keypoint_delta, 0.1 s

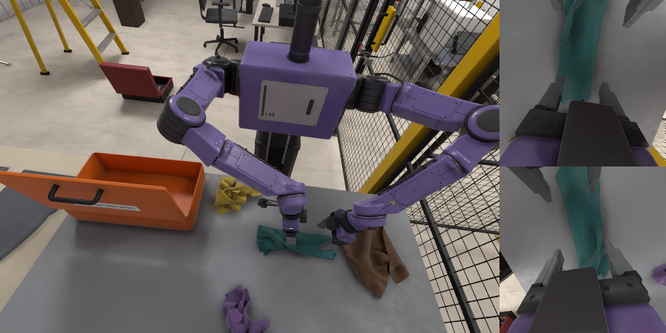R 174 725 314, 19 98 -3, -15 0 -99, 80. L 287 755 302, -34 94 5, 15 0 99, 68. Base. Camera 1657, 4 78 62, 100 -4 0

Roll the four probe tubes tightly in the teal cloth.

R500500500 L499506499 B500500500
